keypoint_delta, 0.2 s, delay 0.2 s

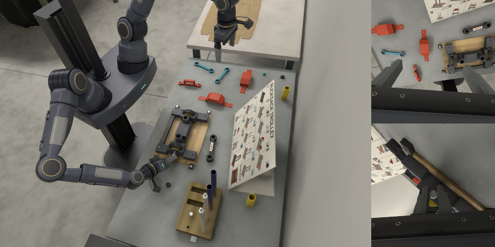R -162 1055 586, 63 41 65, -68 71 21, 14. L 98 693 874, 0 100 0, -54 0 -84, 110. Base. Camera 1095, -8 80 59, 100 10 0

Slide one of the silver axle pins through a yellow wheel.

R506500515490509504508490498 L500500500500500500500500500 B500500500
